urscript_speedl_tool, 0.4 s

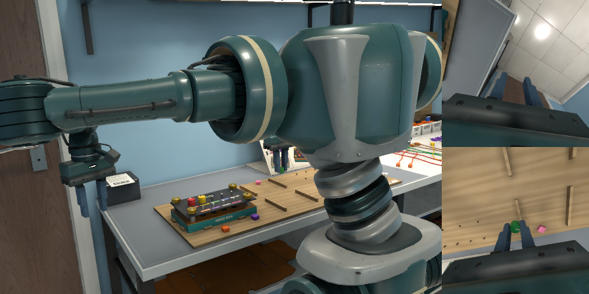R 185 379 1204, 0 100 0, -88 0 -48, 20. L -314 323 792, 0 100 0, -69 0 -73, 35. Base. Camera 448, -1 24 97, 100 6 0

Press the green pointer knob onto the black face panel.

speedl(in_tool([0.081, 0.250, -0.043, 0.01, 0.01, 0.90]), a=5) # right
rq_move(255) # right
speedl(in_tool([0.000, 0.000, 0.000, 0.00, 0.00, 0.00]), a=5) # left
rq_move(175) # left
set_base([0.000, 0.000, 0.000])
